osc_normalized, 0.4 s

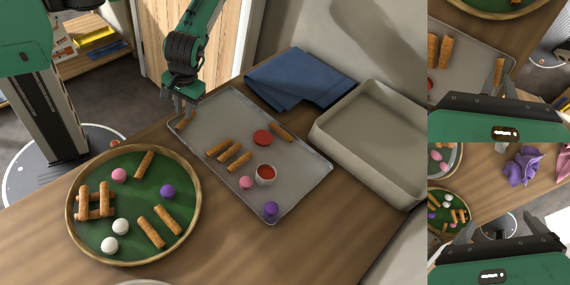R 568 -107 1052, 0 0 -100, 0 -100 0, 110. L 323 428 839, -1 0 -100, -82 -58 1, 23. Base. Camera 889 240 1475, -54 28 -79, 38 92 6

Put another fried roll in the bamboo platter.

[0.000, 0.000, 0.000, 0.000, 0.000, 0.000, -1.00, 0.008, 0.003, -0.130, 0.000, 0.000, 0.000, 0.57, 0.000, 0.000, 0.000]
